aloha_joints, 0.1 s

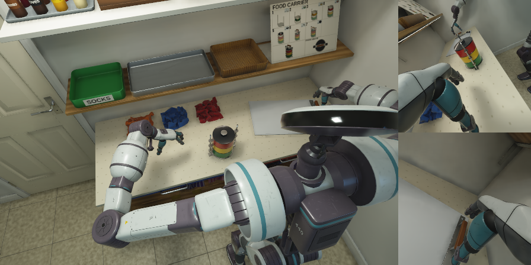R joints 64 82 -72 95 55 -39 47, 638 -631 891, -1 1 -100, 96 -28 -1, 115, tips 21 -10 153, 30 126 155, 6 126 155. L joints 30 68 -20 108 98 -71 -56, 542 387 950, 0 1 -100, -25 97 1, 119, tips 21 14 152, 30 -130 154, 6 -130 154. Torso joints 530. Base. Camera -160 389 2036, 56 -14 -81, -27 -96 -2
[0.528, 1.188, -0.354, 1.878, 1.716, -1.231, -0.980, 1.00, 0.021, 0.014, 0.152, 0.030, -0.130, 0.154, 0.006, -0.130, 0.154, 1.121, 1.429, -1.253, 1.654, 0.952, -0.679, 0.821, 0.96, 0.021, -0.010, 0.153, 0.030, 0.126, 0.155, 0.006, 0.126, 0.155, 0.530, 0.000, 0.000, 0.000]

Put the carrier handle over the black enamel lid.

[0.528, 1.189, -0.354, 1.878, 1.716, -1.230, -0.980, 1.00, 0.021, 0.013, 0.152, 0.030, -0.130, 0.154, 0.006, -0.130, 0.154, 1.096, 1.412, -1.258, 1.627, 0.920, -0.648, 0.841, 0.96, 0.021, -0.009, 0.153, 0.030, 0.125, 0.155, 0.006, 0.125, 0.154, 0.530, 0.000, 0.000, 0.000]
